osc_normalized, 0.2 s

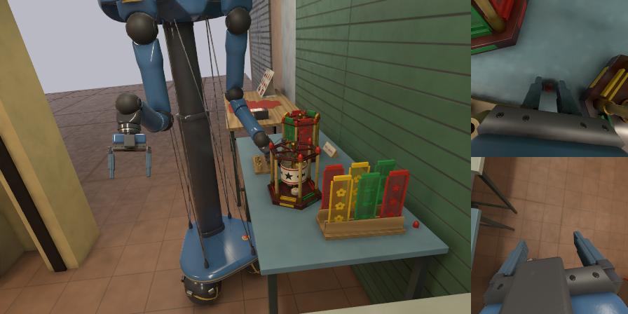R 424 -427 1087, 44 -27 -85, -18 -96 22, 94. L 277 315 782, 22 50 -84, 92 -40 0, 32. Base. Camera 1218 -482 1447, -80 43 -42, 51 86 -9

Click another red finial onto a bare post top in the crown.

[0.000, 0.000, 0.000, 0.000, 0.000, 0.000, -1.00, 0.001, 0.001, 0.003, 0.000, 0.000, 0.000, 1.00, 0.000, 0.000, 0.000]
